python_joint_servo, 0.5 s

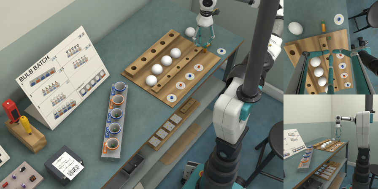R joints 107 90 -97 112 -88 95 70, 390 -428 106, 0 1 -100, -67 74 1, 12, tips 0 -12 200, 11 6 200, -11 6 199. Torso joints 297. Base. Camera -160 900 1488, 35 -50 -79, -82 -57 0
arm.servo_j([1.864, 1.578, -1.687, 1.957, -1.534, 1.662, 1.218])
arm.gripper.move(0.012)
arm.move_thumb(0.000, -0.012, 0.200)
arm.move_index(0.011, 0.006, 0.200)
arm.move_middle(-0.011, 0.006, 0.199)
torso.move(0.297)
base.move(0.000, 0.000, 0.000)

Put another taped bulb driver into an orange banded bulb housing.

arm.servo_j([1.832, 1.654, -1.675, 1.898, -1.569, 1.649, 1.141])
arm.gripper.move(0.013)
arm.move_thumb(0.000, -0.013, 0.199)
arm.move_index(0.011, 0.007, 0.200)
arm.move_middle(-0.011, 0.006, 0.200)
